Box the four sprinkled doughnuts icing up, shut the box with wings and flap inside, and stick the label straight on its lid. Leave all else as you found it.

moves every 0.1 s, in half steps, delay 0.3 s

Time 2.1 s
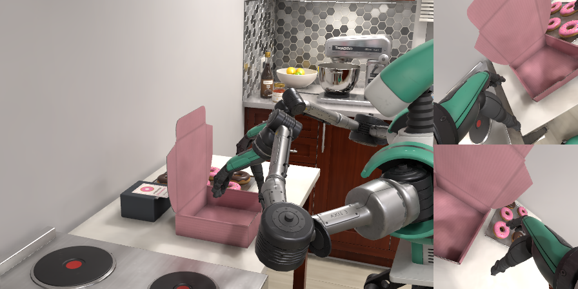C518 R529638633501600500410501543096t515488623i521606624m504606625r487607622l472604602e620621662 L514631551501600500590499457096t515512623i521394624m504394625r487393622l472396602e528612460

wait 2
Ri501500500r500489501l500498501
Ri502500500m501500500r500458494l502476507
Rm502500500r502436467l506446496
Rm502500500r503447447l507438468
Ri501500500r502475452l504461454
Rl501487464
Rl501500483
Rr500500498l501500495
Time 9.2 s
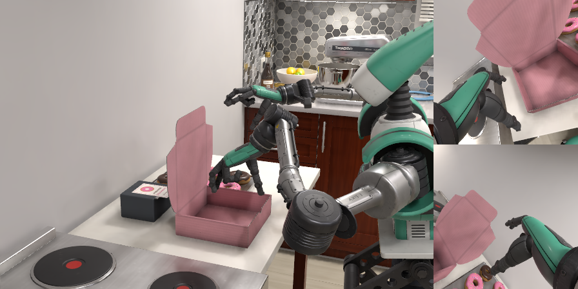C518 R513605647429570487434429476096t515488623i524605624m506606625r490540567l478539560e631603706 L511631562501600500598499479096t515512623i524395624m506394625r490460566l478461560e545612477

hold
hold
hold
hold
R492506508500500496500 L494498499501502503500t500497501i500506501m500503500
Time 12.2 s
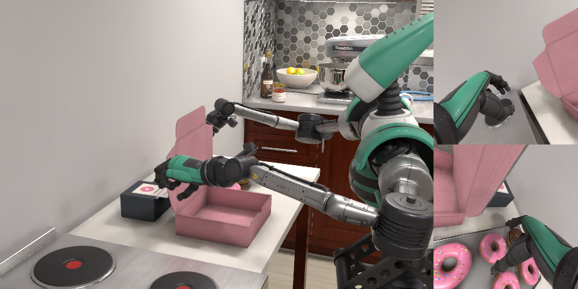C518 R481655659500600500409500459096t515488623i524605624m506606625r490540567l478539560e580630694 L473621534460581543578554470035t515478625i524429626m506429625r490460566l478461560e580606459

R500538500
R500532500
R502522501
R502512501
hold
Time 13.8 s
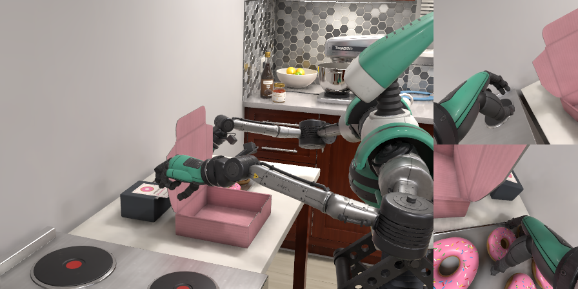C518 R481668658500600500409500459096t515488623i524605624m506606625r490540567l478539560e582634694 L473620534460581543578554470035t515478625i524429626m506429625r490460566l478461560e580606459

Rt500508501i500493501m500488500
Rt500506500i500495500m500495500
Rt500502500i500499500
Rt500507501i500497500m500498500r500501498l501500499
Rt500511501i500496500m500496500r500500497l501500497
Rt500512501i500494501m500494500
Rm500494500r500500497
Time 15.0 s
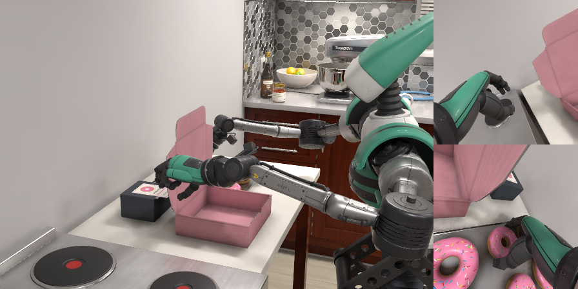C518 R481668658500600500409500459077t515501625i524593626m506594625r490540561l479540555e582634694 L473620534460581543578554470035t515478625i524429626m506429625r490460566l478461560e580606459

R501480503t500507501i500497500r500501497l500500498
R503458508t500506500l500501498
R507432514t500505500
R523418517i500498500m500497500r500502499e507466520
R549418517m500496500l500501500e530466532
R576440505i500498500e552474540
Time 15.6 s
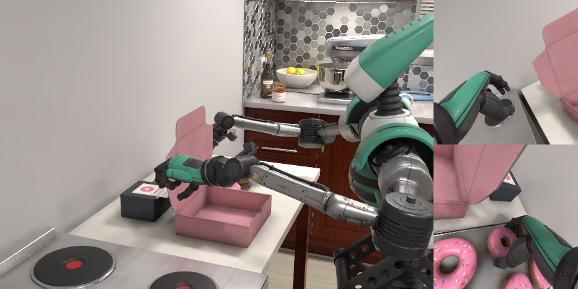C518 R482660660500600500409500459075t515502625i524592626m506593626r490541557l479540552e581632695 L473621535460581543578554470035t515478625i524429626m506429625r490460566l478461560e580606459

R596466485i500497500r499501501
R603490462
R601498443
R584500425
R563502409
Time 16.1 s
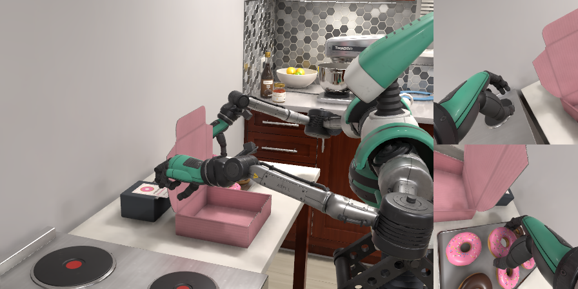C518 R501647659499600500409499459074t515502625i524591626m506592626r490543557l478541552e595625704 L473620535460581543578554470035t515478625i524429626m506429625r490460566l478461560e580606459

R533502399
R499504391t501506500l501500501
R474502389
R462502390499500497500
R460500391
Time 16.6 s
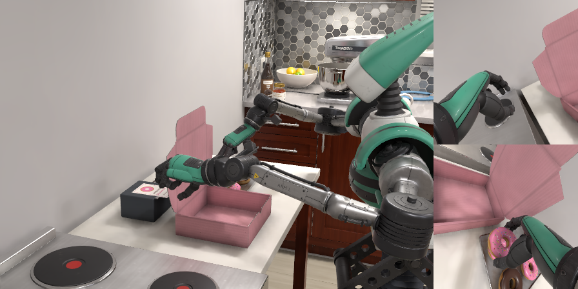C518 R514647636499600500409500459074t515503625i524591626m506592626r489543558l478541552e592628702 L473620535460581542578554470035t515478625i524429626m506429625r490460566l478461560e580606459

R461502392e416508427
R461502392t499506500i500497500m500496499r500499500
R459502393
R459500398
R462500405
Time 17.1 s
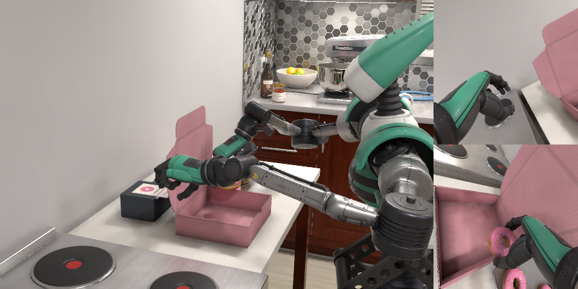C518 R504648611501600500409501459073t516504625i524591626m506592626r489543558l479541553e569632683 L473620534460581542578554470035t515478625i524429626m506429625r490460566l478461560e580606459

R471500425
R481502448
R490500474
R496500489
hold
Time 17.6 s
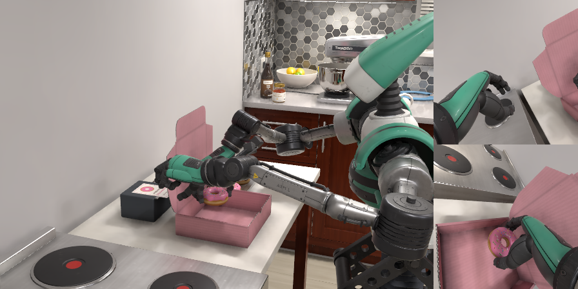C518 R495649587501600500409501459072t515504624i524590625m506591625r490542558l479541553e556631665 L473621534460581542578554470035t515478625i524429626m506429625r490460566l478461560e580606459

Rt501507500i500496500m500496500
hold
R499502502
R497508503
R491522505
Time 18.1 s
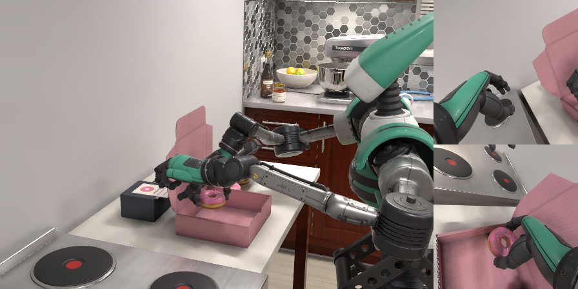C518 R494649585500600500409500459071t515504624i524590625m506591625r490542558l479541553e556631664 L473620534460581543578554470035t515478625i524429626m506429625r490460566l478461560e580606459

R484536506
R482546507499500502500
R484550506
R489548504
R495542502e507510503
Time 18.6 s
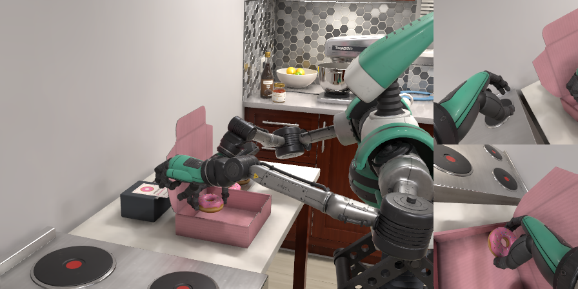C518 R492654586500600500409500459070t516505624i524589625m506590625r490542558l479541553e557634664 L473620534460581543578554470035t515478625i524429626m506429625r490460566l478461560e580606459

R500536500
R502530501
R502524501
R500514500
R500508500
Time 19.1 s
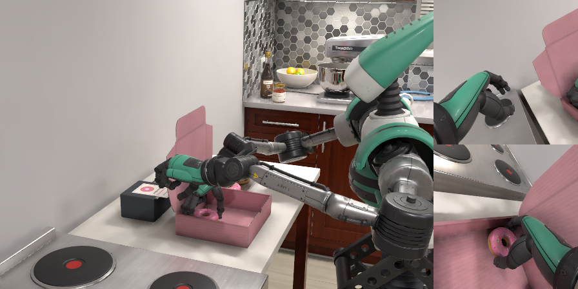C518 R490666586500600500409500459070t516505624i524589625m506590625r490542558l479541553e560638665 L473620534460581543578554470035t515478625i524429626m506429625r490460566l478461560e580605459

hold
hold
hold
hold
Rt499504500i500498500
